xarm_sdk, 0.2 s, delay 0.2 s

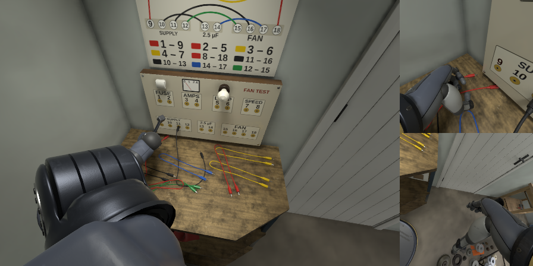R 360 -193 160, -14 -6 -99, 98 10 -14, 96, tips 15 -12 123, 21 106 124, 4 106 125, -13 107 122, -28 104 102. L 315 652 61, 46 17 -87, 40 -92 3, 12, tips 17 -28 106, 17 -66 107, 7 -44 74, -10 -41 65, -21 -39 59. Base. Head 49 46. Camera 102 62 728, 46 53 -72, 76 -65 0
right.set_servo_cartesian([360.1, -192.7, 159.7, -171.8, 2.5, 96.2])
right.set_gripper_position(850)
right.move_thumb(15.0, -12.1, 123.1)
right.move_index(21.1, 105.7, 124.2)
right.move_middle(4.0, 106.3, 125.3)
right.move_ring(-12.5, 106.7, 121.6)
right.move_little(-28.1, 104.4, 102.2)
left.set_servo_cartesian([314.8, 652.5, 61.0, 178.3, -29.2, 24.2])
left.set_gripper_position(103)
left.move_thumb(17.0, -28.2, 106.1)
left.move_index(17.4, -66.0, 107.4)
left.move_middle(6.7, -43.5, 73.7)
left.move_ring(-9.6, -40.7, 65.5)
left.move_little(-21.4, -39.1, 59.5)
base.move(0.0, 0.0, 0.0)
head.move(49.3, 45.8)

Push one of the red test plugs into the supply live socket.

right.set_servo_cartesian([360.6, -192.3, 159.6, -171.8, 2.5, 96.2])
right.move_thumb(14.9, -12.0, 123.1)
right.move_ring(-12.6, 106.7, 121.6)
left.set_servo_cartesian([310.7, 653.0, 36.5, 179.9, -28.2, 20.1])
left.move_thumb(17.2, -28.2, 105.9)
left.move_index(17.4, -66.0, 107.3)
left.move_middle(6.6, -43.5, 73.8)
left.move_ring(-9.6, -40.2, 65.8)
left.move_little(-20.6, -39.3, 59.0)
base.move(0.2, 0.0, 0.0)
head.move(49.1, 45.7)
